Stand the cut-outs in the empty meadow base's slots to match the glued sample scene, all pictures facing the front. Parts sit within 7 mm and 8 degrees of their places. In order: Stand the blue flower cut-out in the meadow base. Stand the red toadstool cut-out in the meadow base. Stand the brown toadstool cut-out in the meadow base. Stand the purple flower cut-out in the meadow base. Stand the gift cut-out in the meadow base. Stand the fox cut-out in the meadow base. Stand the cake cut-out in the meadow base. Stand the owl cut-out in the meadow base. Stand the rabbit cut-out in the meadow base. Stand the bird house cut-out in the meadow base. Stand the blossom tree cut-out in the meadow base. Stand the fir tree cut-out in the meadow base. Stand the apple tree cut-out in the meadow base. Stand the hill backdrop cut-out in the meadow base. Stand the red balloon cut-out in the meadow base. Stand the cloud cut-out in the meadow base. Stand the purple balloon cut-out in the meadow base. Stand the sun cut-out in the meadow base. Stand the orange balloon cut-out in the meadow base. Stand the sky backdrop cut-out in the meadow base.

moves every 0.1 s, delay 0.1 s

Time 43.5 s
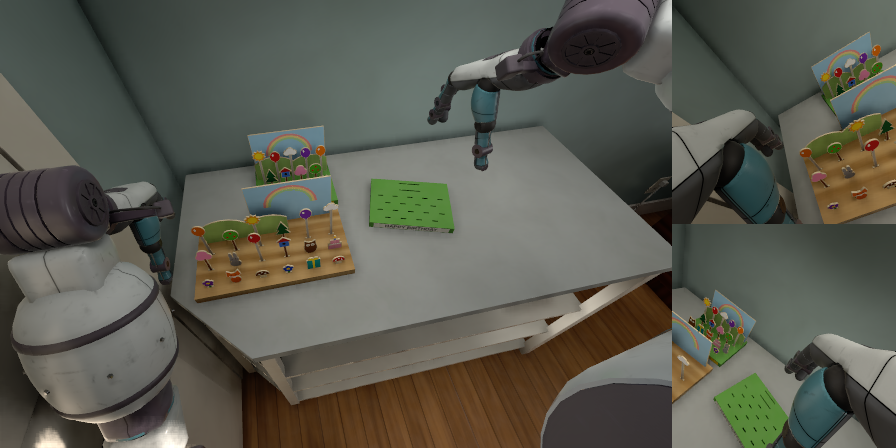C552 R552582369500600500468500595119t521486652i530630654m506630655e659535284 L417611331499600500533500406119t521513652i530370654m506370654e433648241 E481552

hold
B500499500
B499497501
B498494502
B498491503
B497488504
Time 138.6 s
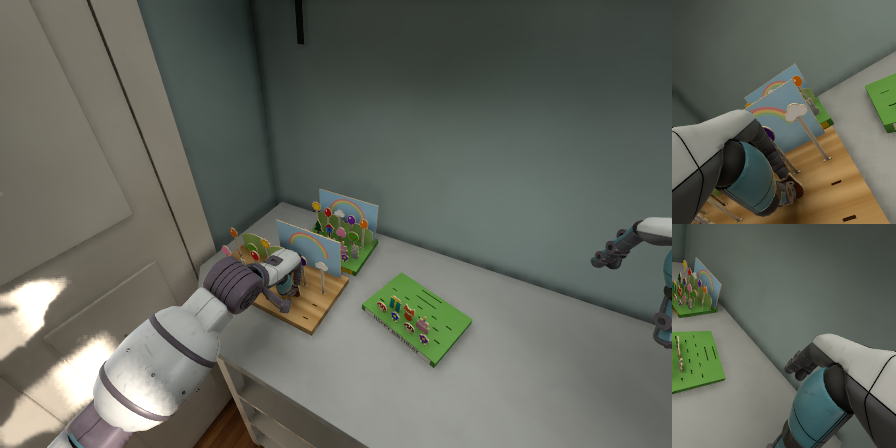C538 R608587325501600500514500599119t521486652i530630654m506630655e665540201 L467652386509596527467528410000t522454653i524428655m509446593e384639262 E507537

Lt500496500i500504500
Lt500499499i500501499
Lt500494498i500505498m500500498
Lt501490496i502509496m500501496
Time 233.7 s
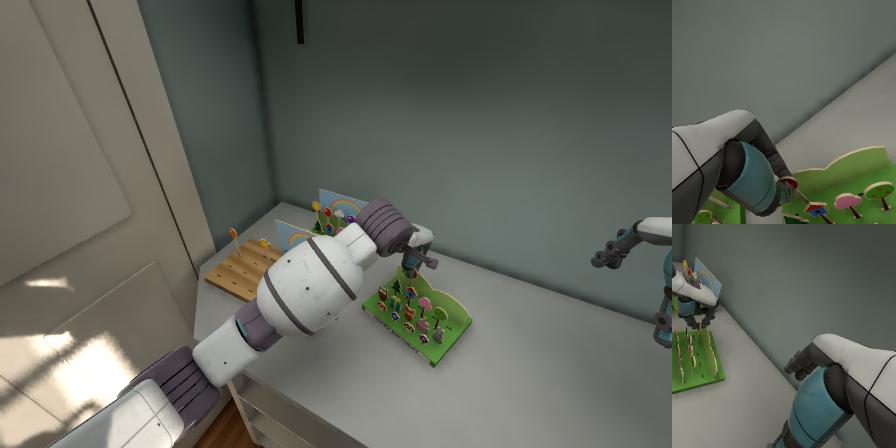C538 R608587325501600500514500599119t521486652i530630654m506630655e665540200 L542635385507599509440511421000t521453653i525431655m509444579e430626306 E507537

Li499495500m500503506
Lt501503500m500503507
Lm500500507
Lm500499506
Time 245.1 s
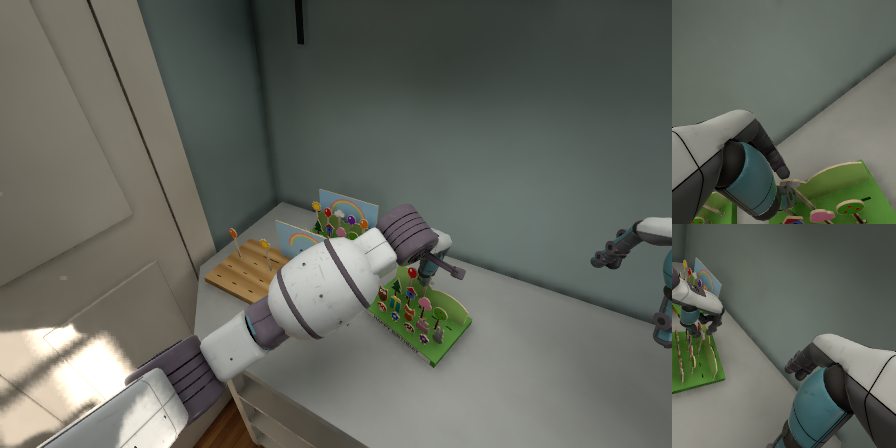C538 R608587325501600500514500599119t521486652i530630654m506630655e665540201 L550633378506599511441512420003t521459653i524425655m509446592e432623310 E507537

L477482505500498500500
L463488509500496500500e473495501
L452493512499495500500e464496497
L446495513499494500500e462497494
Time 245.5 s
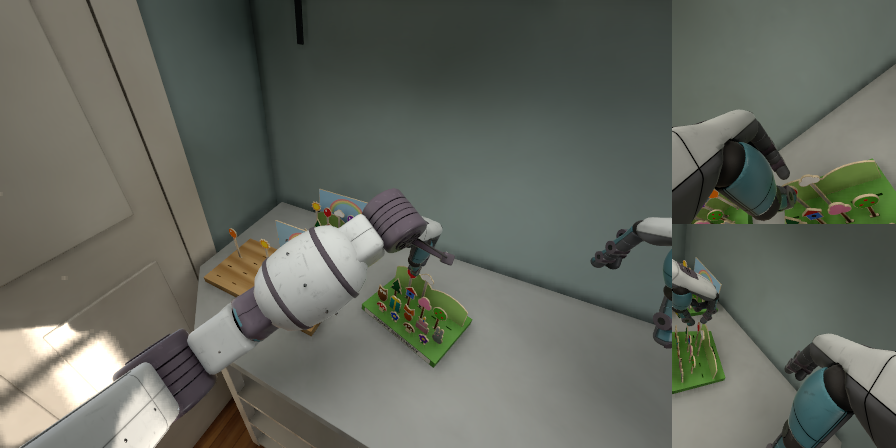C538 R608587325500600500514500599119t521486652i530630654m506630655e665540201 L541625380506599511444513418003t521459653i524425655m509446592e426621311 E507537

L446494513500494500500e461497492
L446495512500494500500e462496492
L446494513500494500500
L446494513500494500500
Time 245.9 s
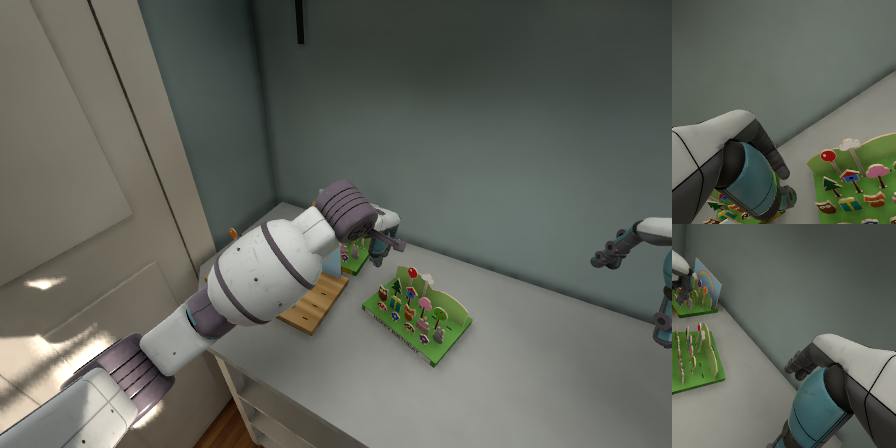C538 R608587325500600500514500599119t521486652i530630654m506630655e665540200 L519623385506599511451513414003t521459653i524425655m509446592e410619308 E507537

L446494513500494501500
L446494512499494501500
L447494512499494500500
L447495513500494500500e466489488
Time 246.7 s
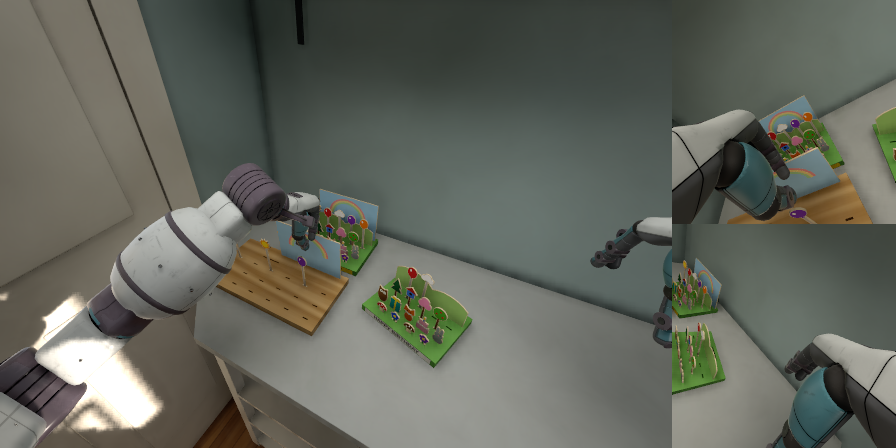C538 R608587325500600500514500599119t521486652i530630654m506630655e665540201 L476619395505599512466513407003t521459653i524425655m509446592e383614298 E507537

L493516502500499501500
hold
hold
hold
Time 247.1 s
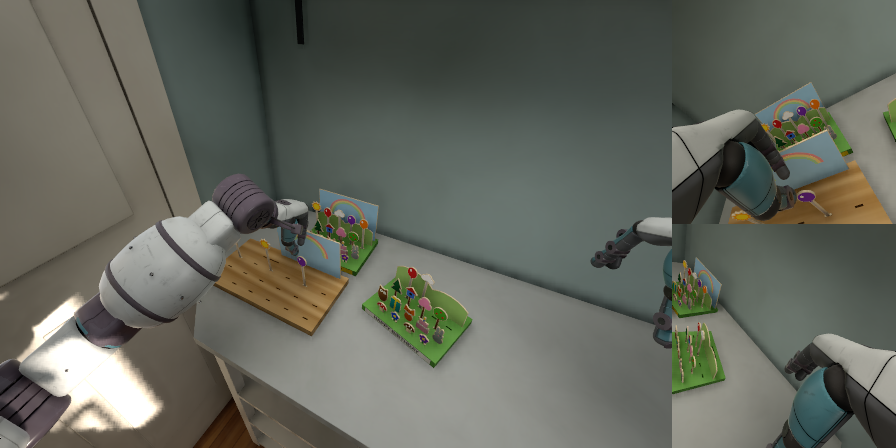C538 R608587325500600500514500599119t521486652i530630654m506630655e665540200 L471625397504599512468512406003t521459653i524425655m509446592e380615294 E507537

hold
L502506498501500499500
L503512495502501499500
L503518495503501499500
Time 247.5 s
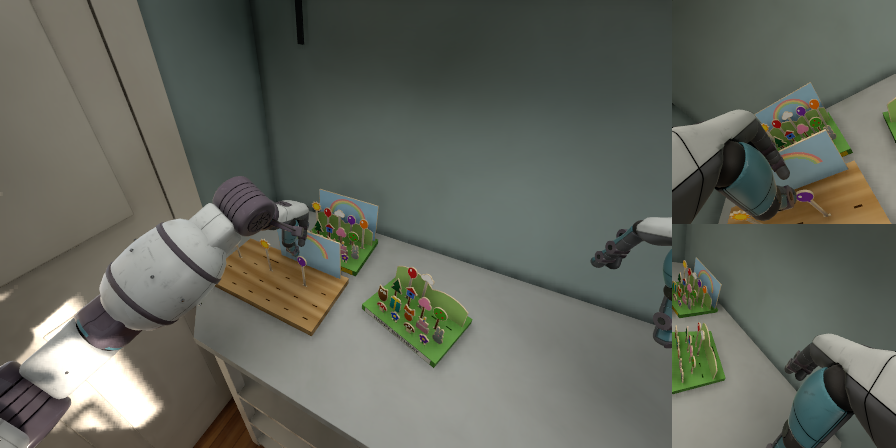C538 R608587325501600500514500599119t521486652i530630654m506630655e665540201 L471626396504599513468513406003t521459653i524425655m509446592e380615294 E507537

L502518497503501499500
L501518498
L500513499
L500508500
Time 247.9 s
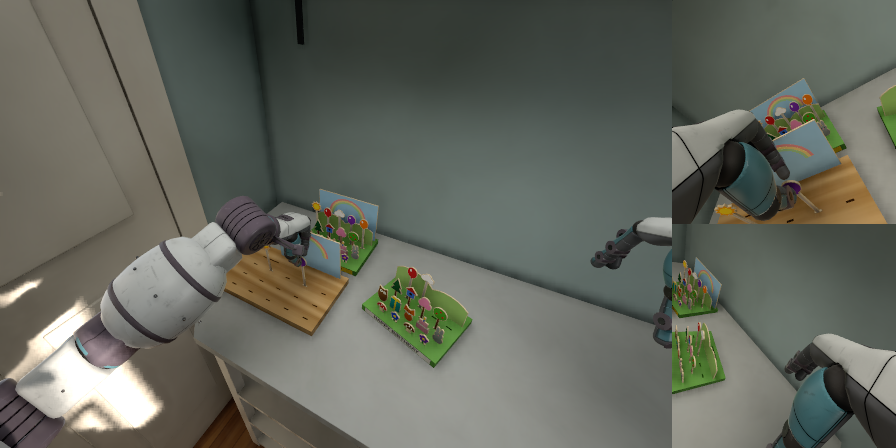C538 R608587325501600500514500599119t521486652i530630654m506630655e665540201 L472633395505599516467517407003t521459653i524425655m509446592e379619289 E507537

hold
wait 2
Lt500496500i500503500
Lt500495500i501505500
Lt500495500
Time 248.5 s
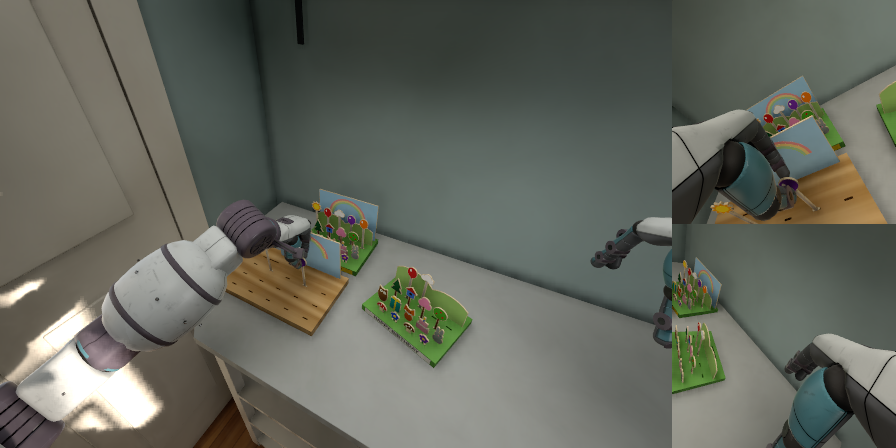C538 R608587325501600500514500599119t521486652i530630654m506630655e665540201 L472635395505599516467517407002t521458653i524426655m509446592e379619289 E507537

Lt500495500i501505500
Lt500495500i500505500
Lt500495500i500505500
Lt500497499i500503499
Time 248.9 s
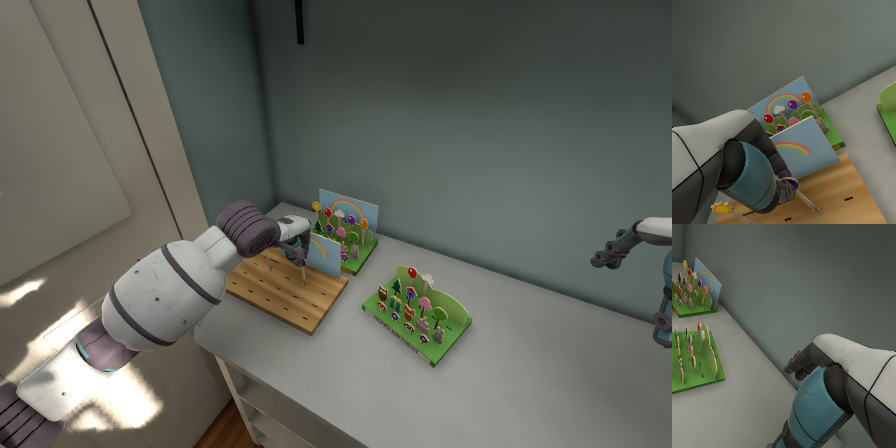C538 R608587325501600500514500599119t521486652i530630654m506630655e665540201 L472635395505599516467517407000t521452654i525431655m509446592e379619289 E507537

Lt501493497i501507497m500500497
Lt501489495i502511495m500501496
hold
L500496500t501488496i502512496m500500496
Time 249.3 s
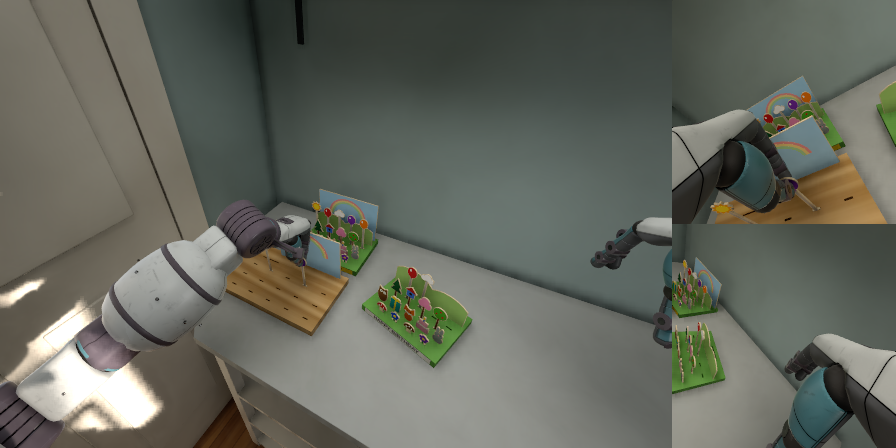C538 R608587325501600500514500599119t521486652i530630654m506630655e665540201 L472635395505599516467517407000t521451653i525433655m509446590e379619288 E507537

L500488500m500500496
L501478500m500500496
L502470499500501500500m500500496
L509464497499502500500e503487517
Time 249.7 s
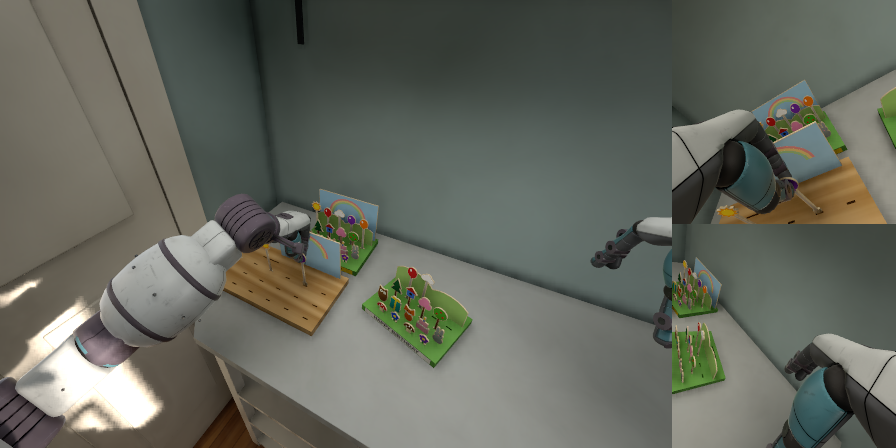C538 R608587325501600500514500599119t521486652i530630654m506630655e665540201 L472630395505599516467517407000t521451653i525433655m509446585e379618290 E507537

L520460494499503500500m500500496e510486523
L534464491499505500500
L544475488499505501500
L550484486499505501500m500499498
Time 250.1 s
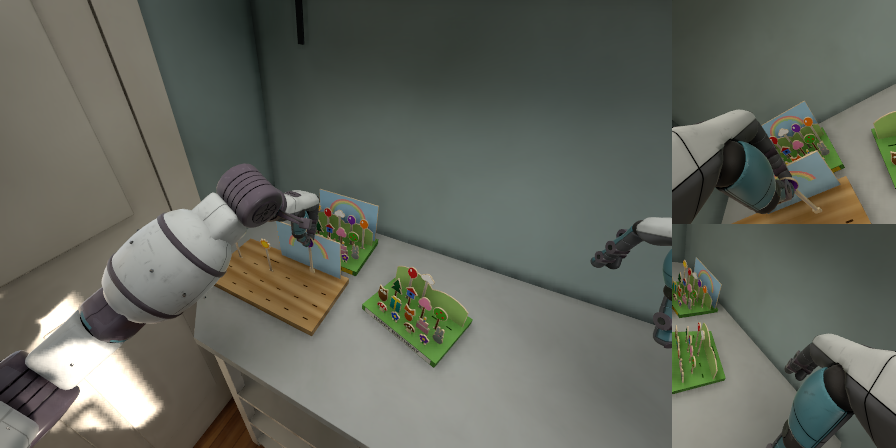C538 R608587325501600500514500599119t521486652i530630654m506630655e665539201 L480615393507599515462516409000t521451653i525433655m509446581e383613299 E507537

L553490485499505500500
L554494484499505500500
L554496484499505500500
L553496485500505500500
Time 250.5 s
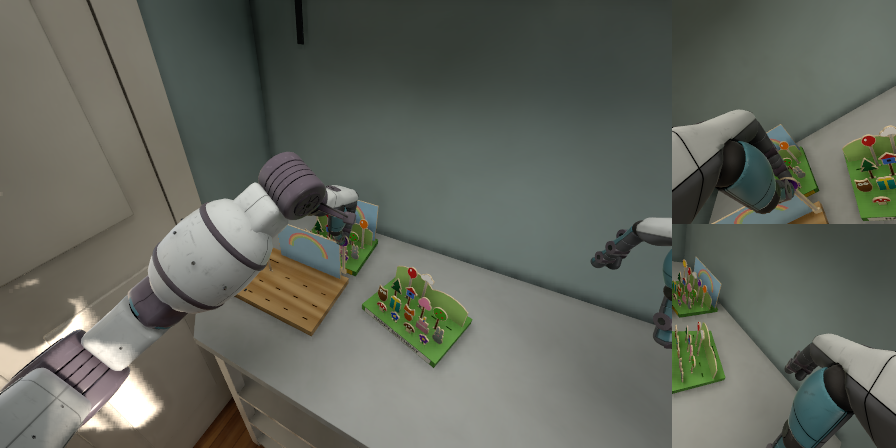C538 R608587325501600500514500599119t521486652i530630654m506630655e665539201 L499610387507599513457515411000t521451653i525433655m509445579e398615307 E507537

L554497484500506500500e538499516
L554496484500505501500
L553496485499505501500
L553498485499505500500
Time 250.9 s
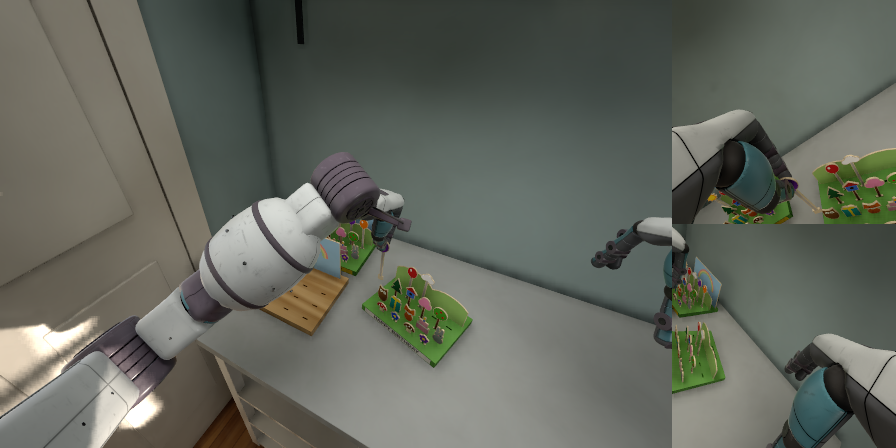C538 R608587325501600500514500599119t521486652i530630654m506630655e665539201 L524608379506599512449514415000t521451653i525433655m509445579e415614313 E507537

L553501484500505500500
L550508485500505500500
L545518487500505500500e529504499
L534528490500504500500e519508495
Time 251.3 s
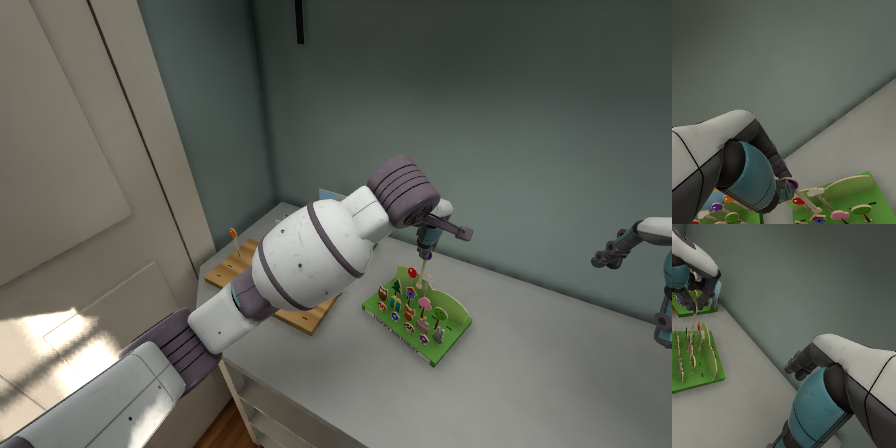C538 R608587325501600500514500599119t521486652i530630654m506630655e665539201 L546609373506599511443512419000t521451653i525433655m509445579e432614317 E507537

L521532494e509511491
L510530497
L503522499
L500514499
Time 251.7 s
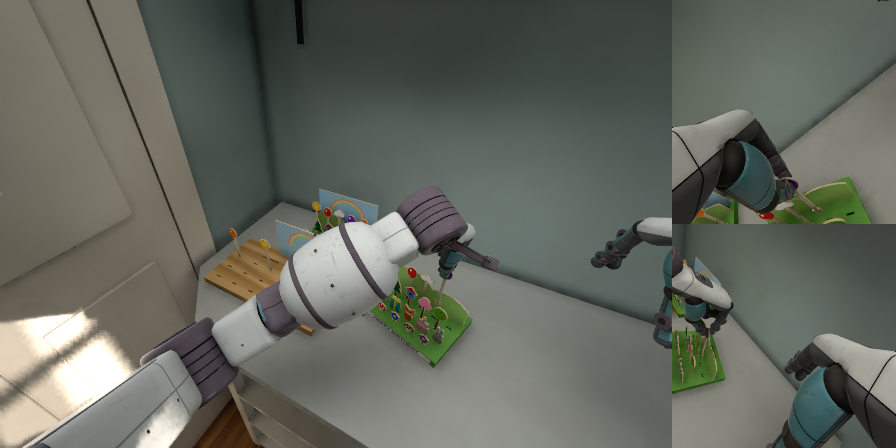C538 R608587325501600500514500599119t521486652i530630654m506630655e665539201 L557621370506599510440512421000t521451653i525433655m509445579e438618314 E507537

L500506500
hold
L500501500
hold
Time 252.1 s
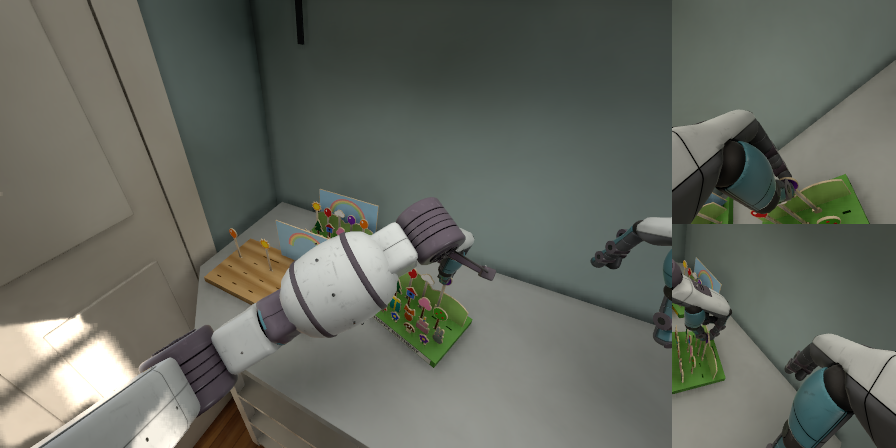C538 R608587325501600500514500599119t521486652i530630654m506630655e665540201 L557625370507599510440512421000t521451653i525433655m509445579e437620312 E507537

hold
L499506500499501500500
L499513499
L499517500
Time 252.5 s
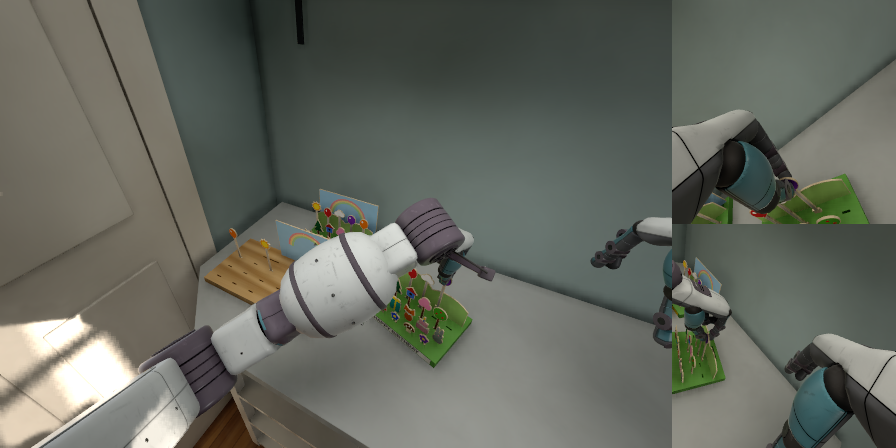C538 R608587325501600500514500599119t521486652i530630654m506630655e665540201 L557626370507599510440512421000t521451653i525433655m509445579e437620312 E507537

L500515500
L500509500
hold
hold
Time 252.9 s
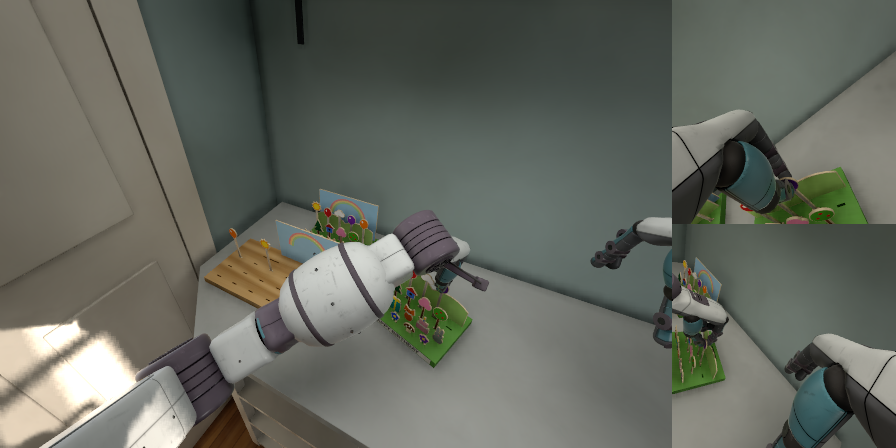C538 R608587325501600500514500599119t521486652i530630654m506630655e665540201 L557632370507599509440511421000t521451653i525433655m509445579e436623310 E507537

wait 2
L500501500
L500502501
L501503501
L501504500
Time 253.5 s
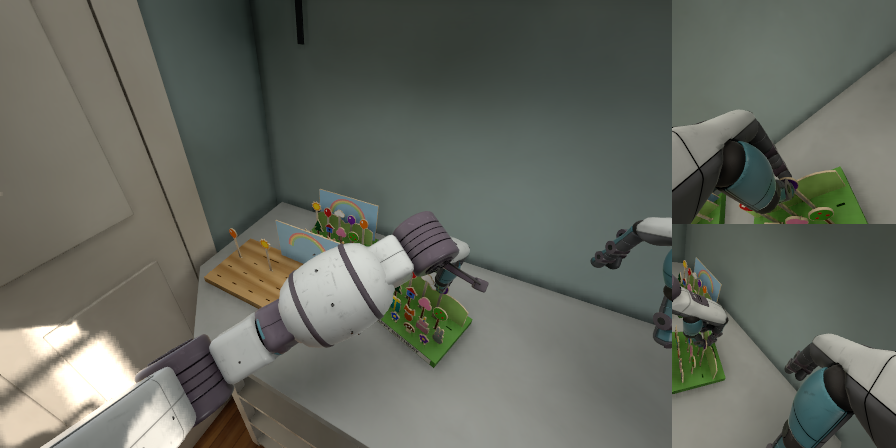C538 R608587325501600500514500599119t521486652i530630654m506630655e665540201 L557632370507599509440512421000t521451653i525433655m509445579e436623310 E507537

L501506500500499501500
L500506500
L500506500
L500505500
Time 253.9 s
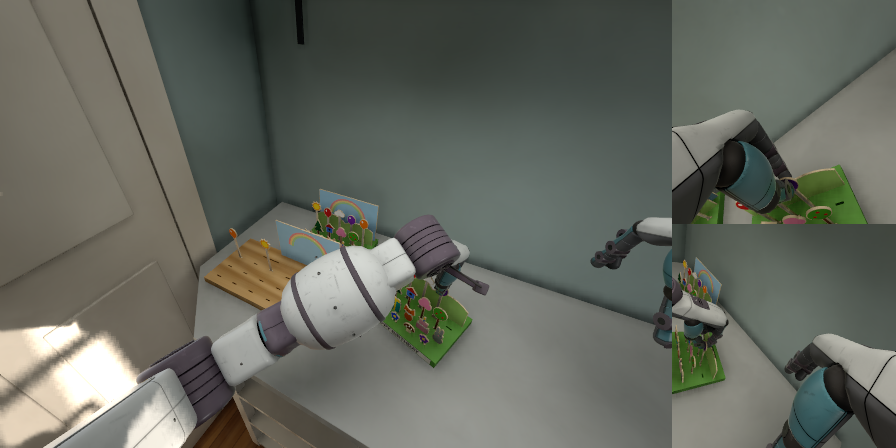C538 R608587325501600500514500599119t521486652i530630654m506630655e665540201 L557634370506599509440511421000t521451653i525433655m509445579e436623309 E507537

L500504500
hold
hold
Lt501493498i501507498m500499500
Lt500499500i500501500m500499500
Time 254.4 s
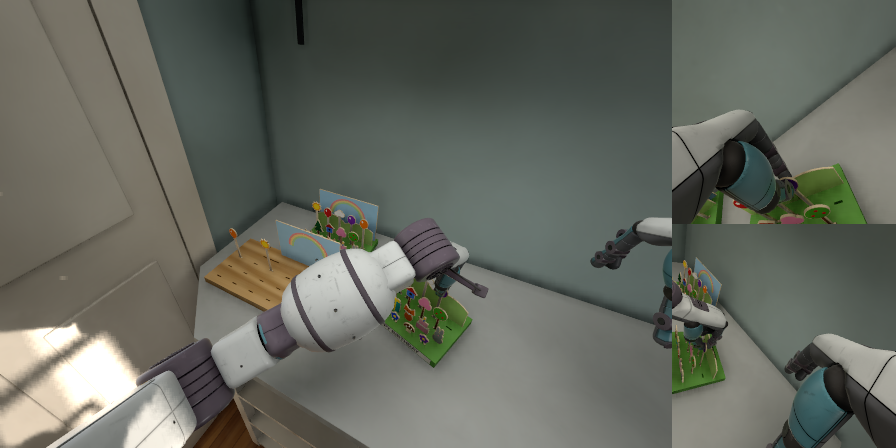C538 R608587325501600500514500599119t521486652i530630654m506630655e665540201 L557635370506599510440511421000t521451653i525433655m509445579e436624309 E507537

Lt500501500i500499500m500501500
Lm500501500
Lt500501500
Lt500501500i500499500
Lt500504500i499496500
Lt501506500i499493500m500500502
